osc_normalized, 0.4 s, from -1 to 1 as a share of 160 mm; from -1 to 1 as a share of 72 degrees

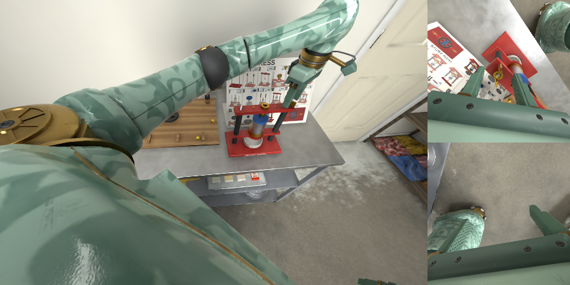R 351 -449 722, 0 0 -100, 0 -100 0, 110. L 599 98 1046, 0 -1 -100, -99 17 0, 52. Base. Head 40 55. Camera 124 46 1358, 44 37 -82, 64 -77 0

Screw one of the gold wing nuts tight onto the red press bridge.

[0.000, 0.000, 0.000, 0.000, 0.000, 0.000, -1.00, -0.132, -0.107, 0.001, 0.006, 0.003, 0.055, 0.06, 0.000, 0.000, 0.000, 0.000, 0.000]
